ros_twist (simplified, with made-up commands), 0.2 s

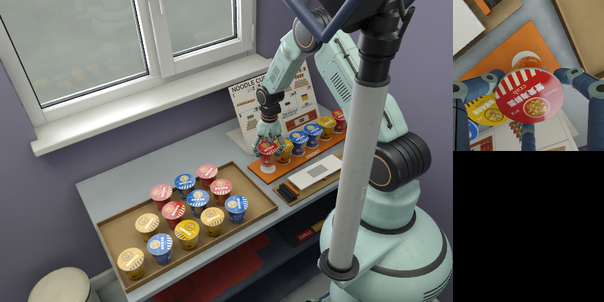R 492 -24 113, 1 0 -100, 89 45 0, 69, tips 0 -41 146, 38 22 146, -37 21 146. Base. Camera -333 659 1014, 65 -39 -65, -55 -84 -4

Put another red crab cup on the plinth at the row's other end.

twist: {linear: {x: -0.009, y: -0.003, z: -0.096}, angular: {x: 0.00, y: 0.00, z: 0.00}}
gripper: {position: 0.054}
thumb: {thumb_x: 0.000, thumb_y: 0.000, thumb_z: 0.000}
index: {index_x: 0.000, index_y: 0.000, index_z: 0.000}
middle: {middle_x: 0.000, middle_y: 0.000, middle_z: 0.000}
cmd_vel: {linear: {x: 0.000, y: 0.000}, angular: {z: 0.00}}
